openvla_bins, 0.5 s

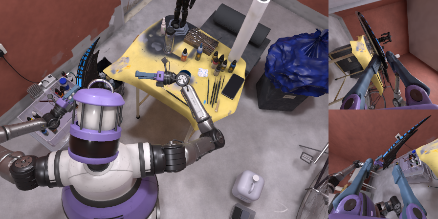R -117 -167 1330, -98 -12 13, 13 5 99, 51. L -443 -107 1395, 59 -79 16, -8 -25 -96, 15. Camera 2102, 7 -44 -90

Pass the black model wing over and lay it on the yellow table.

77 141 155 78 95 94 129 144 137 104 127 160 184 2
